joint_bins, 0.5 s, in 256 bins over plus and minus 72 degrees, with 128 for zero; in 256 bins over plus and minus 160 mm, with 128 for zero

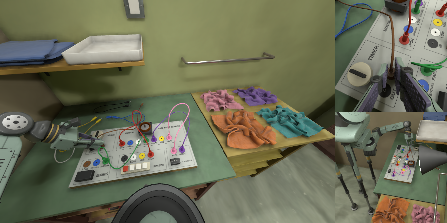R joints -104 81 72 108 61 94 61, 561 246 66, 20 -54 -82, -94 -34 0, 13. Torso joints 558. Base. Camera 237 -15 512, 72 -13 -69, -18 -98 0

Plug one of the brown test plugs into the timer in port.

126 124 128 127 126 127 130 15 128 128 128 128
